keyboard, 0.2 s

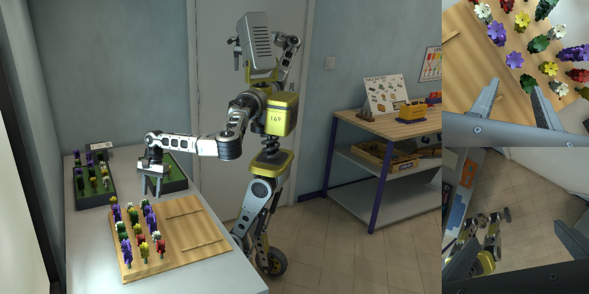R 115 364 1923, 0 100 0, 45 0 89, 110. L -259 672 1061, -9 97 -24, -93 0 36, 48. Base. Camera 839, 0 41 91, 100 0 0

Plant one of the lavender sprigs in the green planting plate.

L> a1 f8 s20
